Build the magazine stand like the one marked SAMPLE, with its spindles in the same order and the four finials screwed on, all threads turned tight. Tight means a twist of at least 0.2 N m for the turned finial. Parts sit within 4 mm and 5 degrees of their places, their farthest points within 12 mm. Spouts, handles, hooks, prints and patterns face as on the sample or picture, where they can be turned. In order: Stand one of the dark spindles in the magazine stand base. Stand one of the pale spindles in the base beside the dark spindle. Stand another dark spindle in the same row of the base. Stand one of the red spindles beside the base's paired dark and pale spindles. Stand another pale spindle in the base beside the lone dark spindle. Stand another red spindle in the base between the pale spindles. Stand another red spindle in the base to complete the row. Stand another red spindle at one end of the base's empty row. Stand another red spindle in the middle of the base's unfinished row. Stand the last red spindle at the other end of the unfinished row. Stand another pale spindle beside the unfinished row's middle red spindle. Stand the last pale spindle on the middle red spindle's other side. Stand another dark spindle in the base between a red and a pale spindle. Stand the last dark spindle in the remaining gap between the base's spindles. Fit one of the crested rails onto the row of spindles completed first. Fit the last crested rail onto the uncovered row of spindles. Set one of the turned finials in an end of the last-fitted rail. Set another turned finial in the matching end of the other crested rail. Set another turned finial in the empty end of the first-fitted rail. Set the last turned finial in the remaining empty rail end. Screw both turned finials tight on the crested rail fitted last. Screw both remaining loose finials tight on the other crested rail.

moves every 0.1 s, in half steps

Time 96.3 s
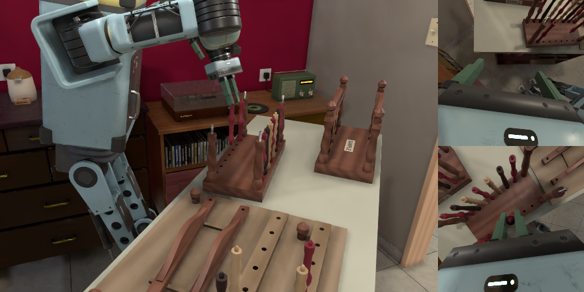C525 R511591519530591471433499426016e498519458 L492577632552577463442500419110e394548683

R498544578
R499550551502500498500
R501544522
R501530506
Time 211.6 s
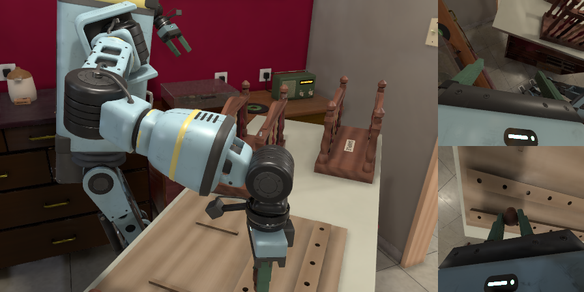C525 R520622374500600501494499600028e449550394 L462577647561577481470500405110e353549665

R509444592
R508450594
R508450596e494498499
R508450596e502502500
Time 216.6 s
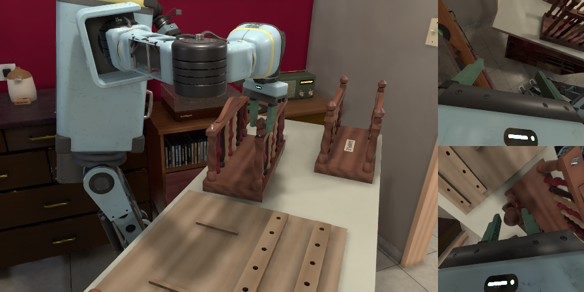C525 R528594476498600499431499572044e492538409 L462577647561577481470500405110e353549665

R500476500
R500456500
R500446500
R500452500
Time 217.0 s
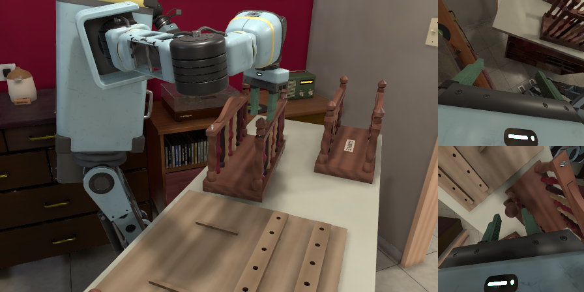C525 R528585476499600500431500572044e492537409 L462577647561577481470500405110e353549665

R500468500
hold
R500496500
hold
hold
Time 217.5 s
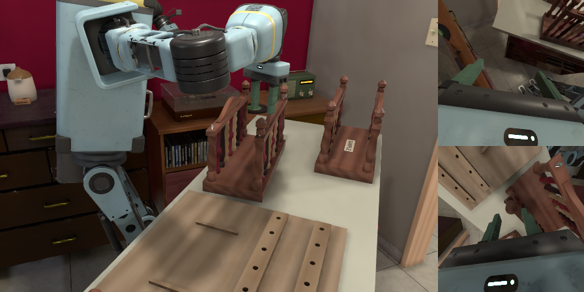C525 R528582476499600499431500572044e492536410 L462577647561577481470500405110e353549665

B500500496
B500500485
B500500469
B500500453
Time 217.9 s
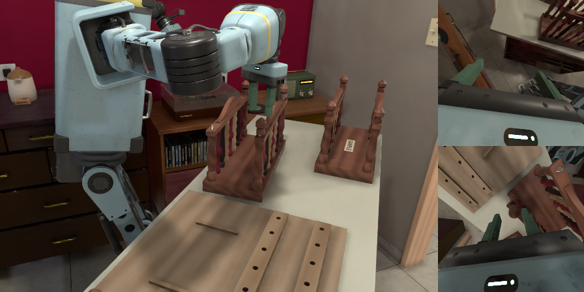C525 R526582473499600499433500574044e487536406 L465577646560577479467500406110e359549668

B499501441
B499501433
B500501430
R500500500 B500500431
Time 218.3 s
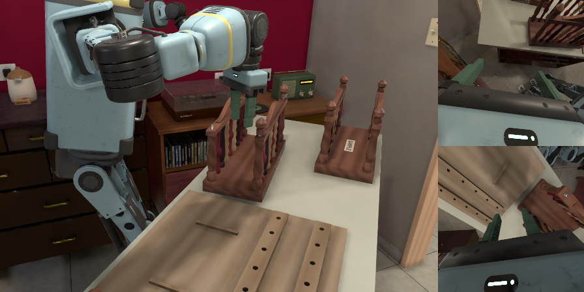C525 R511582452499600500449500586044e461536395 L487577633554577467448500414110e385549676

B500500436
B500500445
B500500458
B499500474
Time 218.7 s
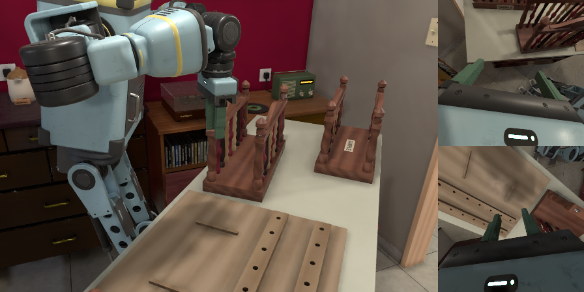C525 R496582437499600500464499593044e437536390 L503577620548577458435500424110e409549679

B500500490
hold
hold
hold
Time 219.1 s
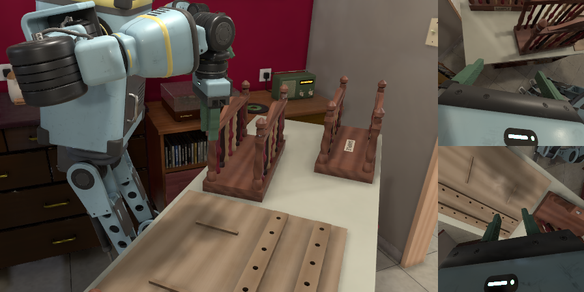C525 R494582435499600500466500594044e435536389 L504577618547577458434500425110e412549679

hold
R498500498500500500506
R494504493
R489510486500498500500
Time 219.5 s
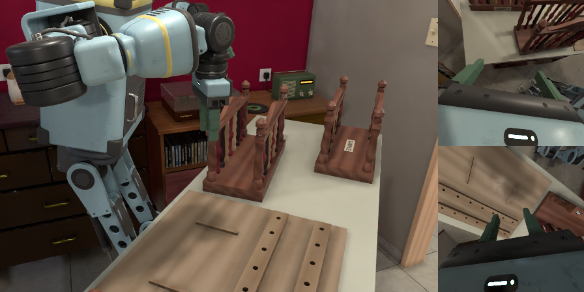C525 R494582435498600500466500594050e434536389 L504577618547577457434500425110e412549679

R476518472500490500500
R467524460500484500500
R462528455500474500500
R462528455500468500500
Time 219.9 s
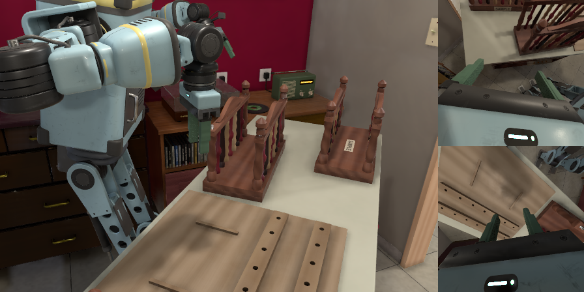C525 R489586429498600500458500591050e424539388 L504577618547577457434500425110e412549679

R462528457500464498500
R462528457500464500500
R462528455500464500500
R461528453500462500500
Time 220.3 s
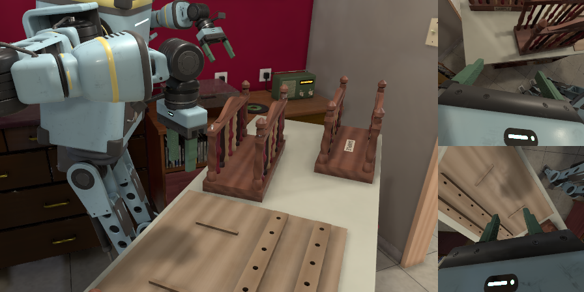C525 R480593418499600500433500574050e410541387 L504577618547577457434500425110e412549679

R462528455500462500500
R462528455500464500500
R462528455500464500500e443512510
R462528455500462498500
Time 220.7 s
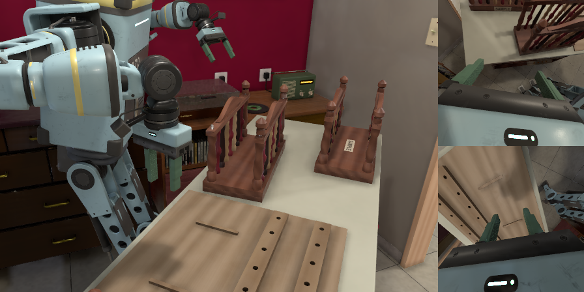C525 R471599408499600500416500554050e398542389 L504577618547577457434500425110e412549679

R462528455500462498500
R462528455500464500500
R462526455500464500500
R462528455500462500500
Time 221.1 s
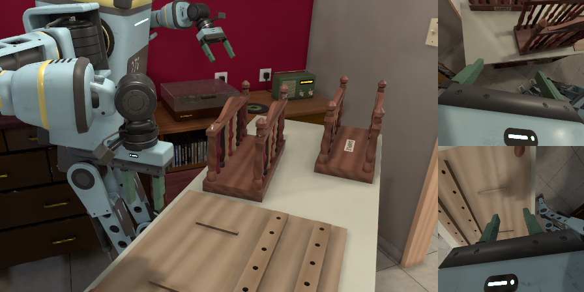C525 R464604400500600500405500532050e387543392 L504577618547577457434500425110e412549679

R462530455500462500500
R462530457500462500500e466504515
R462530457500464500500e468506515
R462530457500464500500e474502514
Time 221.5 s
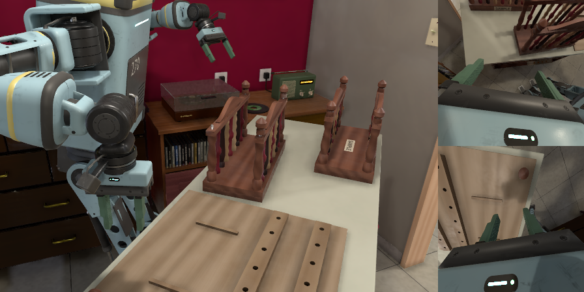C525 R455611390500600500400500501050e380543395 L504577618547577457434500425110e412549679

R463532459500462500500e478498511
R465538458500462500500e480502510
R467540460500464500500
R468546464498466500500
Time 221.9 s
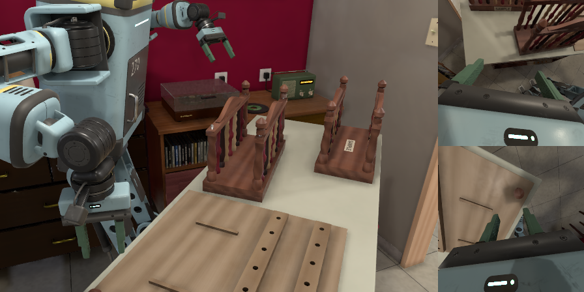C525 R448619381500600501403501474050e376543397 L504577618547577457434500425110e412549679

R473552469498472500500
R479554478500482500500
R489544488500492500500e507508496
R497528496e505510497
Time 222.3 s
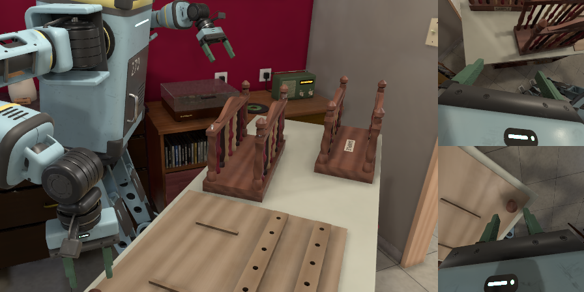C525 R443630376500600501408501461050e377544397 L504577618547577457434500425110e412549679

R500514500
hold
R500500500
hold
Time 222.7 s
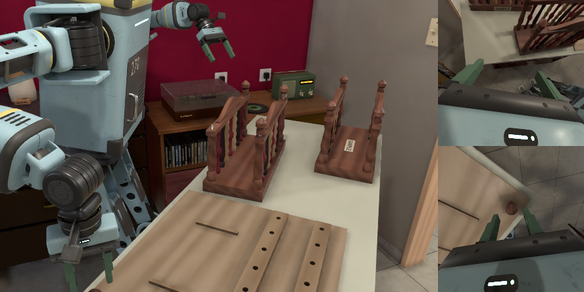C525 R443631376500600500408501461050e377544397 L504577618547577457434500425110e412549679

hold
hold
R500510500
R500522502500498500500
R498538500
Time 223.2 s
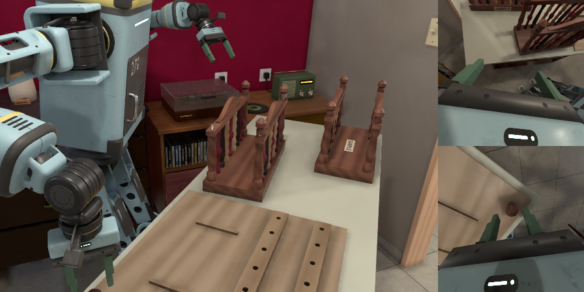C525 R444634376500600501408501460050e378545396 L504577618547577457434500425110e412549679

R498548500
R498544500e517510492
R500528500e511510496
R500512500e504506499
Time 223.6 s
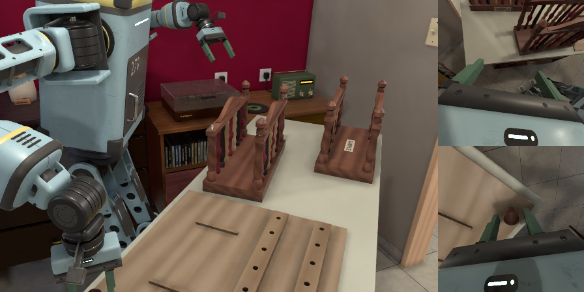C525 R443642376500600501408500460050e381546395 L504577618547577458434500425110e412549679

R500504500
hold
R500500500500500500460
R500500500500500500460
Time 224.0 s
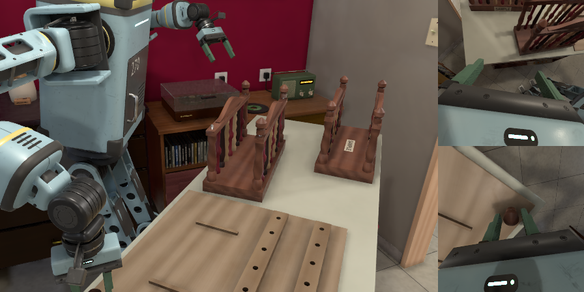C525 R443643376500600501408501460034e381546395 L504577618547577457434500425110e412549679

R500500500500500500460
R500500500500500500471
hold
hold
R500490500
